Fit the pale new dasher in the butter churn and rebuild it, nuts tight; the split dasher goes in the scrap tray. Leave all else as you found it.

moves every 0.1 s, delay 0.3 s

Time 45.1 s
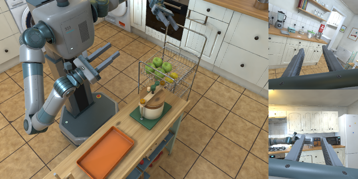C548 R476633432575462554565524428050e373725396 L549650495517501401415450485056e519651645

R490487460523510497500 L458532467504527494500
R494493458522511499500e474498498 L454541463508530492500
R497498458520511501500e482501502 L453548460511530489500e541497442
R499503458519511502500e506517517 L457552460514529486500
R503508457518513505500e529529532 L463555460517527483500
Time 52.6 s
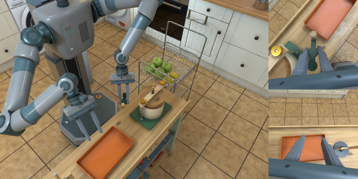C548 R457705365535584458422500437050e364692375 L484733428508590457401501484027e523619500

L492561498496481499500e487571476
L496551500497486499500e488558483
L498540501498491499500e491542490
L499528502e493529494
L499519502499498500500e496519497
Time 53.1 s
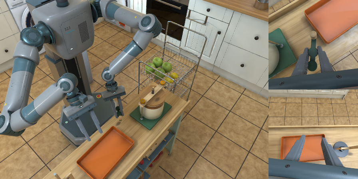C548 R456705365535584458422500437050e364692375 L478759425522587457411500455027e519649488

L500511502
L500505502
hold
hold
L500499501500500500510
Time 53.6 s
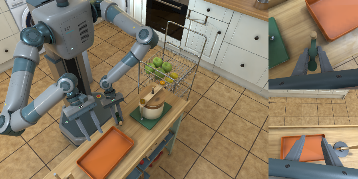C548 R456705365535584458422500437050e364692375 L478769425525586457414500449027e517657487

L500499501500500500505
hold
hold
R500499502500500500496 L500499502500500500514
R507499501499496498500e496498499 L500491502
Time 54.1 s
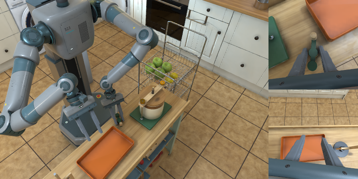C548 R456705365535584458422500437050e364692375 L478769425525587457414500449032e517657487

R518500501497490494500e490499500 L500479502
R533501501494481489500e483504503 L501462502502505498500
R547502502492473484500 L503448503505513495500
R555498503488466479500 L506441506510524491500e493424503
R558492505483461474500 L511441508514534487500
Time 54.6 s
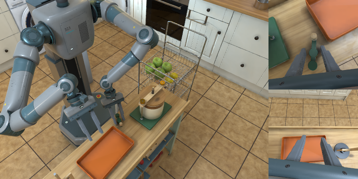C548 R460705365540582459426502433046e361692375 L478766425525587457414500450046e518652487

R552484509477460470500 L515444512517541485500
R541477513474462468500 L519447514518544485500e480414515
R528473518475467467500 L522449516518545486500e479418520
R515470521479472466500e462507514 L525452517517545487500e477424522
R505472522487478467500e467506513 L526455517516544488500e472431522
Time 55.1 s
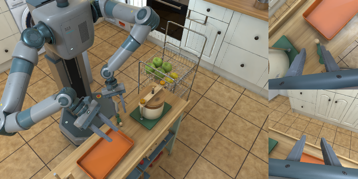C548 R482703366579556474468501405046e349699379 L481744427522590461403519489046e514620490

R497476518500485472500e474502509 L526460517514541490500e476443522
R493480515512490477500e479488501 L525464516512538491500e495463527
R493484509523494483500 L526467516511537492500e524487536
R496490507532497490500 L527469517511537492500e548508545
R499495505538498495500 L529469519512539493500e560523550
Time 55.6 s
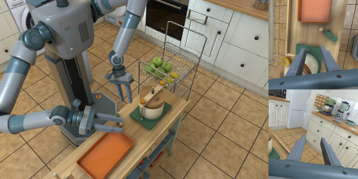C548 R486693374599514498499489401046e336700384 L491725434517594470420531552046e505593500

R502498507546498499500 L532469521512541493500e563535553
R504499508553497501500 L534468522513544493500e562543554
R507498509559497503500 L537469524512546493500e557551552
R510497509562497504500 L540470526512548494500e547547549
R512494509563497505500 L544473527512549495500
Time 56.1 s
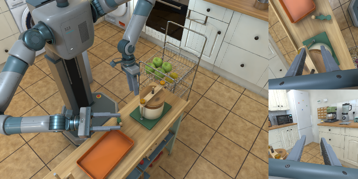C548 R485691376600501506505545411046e334696383 L504711441512597478469525592046e527600521

R514493508563497506500 L546476528512550496500
R515491507563498506500 L546480528511551496500
R518490506564499506500 L548486530510552497500
R521489504565500506500 L548496530509552498500
R524488503566500506500 L547508529509552500500e512521520
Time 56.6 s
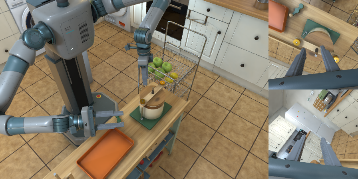C548 R490690379599500510503596471046e338691379 L520701450507599487529511595046e541613539

R527489501567501507500 L541521525509549501500
R529490500567502508500 L532532520507544501500
R531492499566504509500 L521536514505535501500
R533494499565505510500 L512535509503524500500
R535496501565506511500 L505526505502514500500
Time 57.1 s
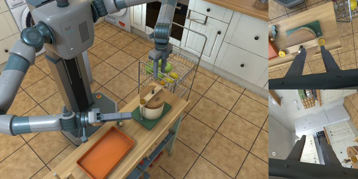C548 R499685380599499510495580560046e348683374 L539703461501600496585501552046e547622548

R536498502565508513500 L501515503
R538502505564510515500
R538505509563511518500
R538511515562513521500
R536516519561515524500
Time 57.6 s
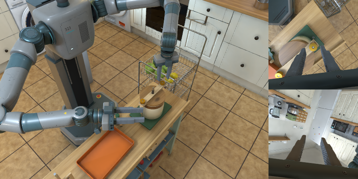C548 R514684380600507505496497600046e364671369 L543714464500600500596500527046e548629547

R532522527558518527500e560448503 Le500502497
R527527534555521530500e563449508 Le500502498
R519532543551524534500
R510538549547527539500
R498541556542530543500e569468523
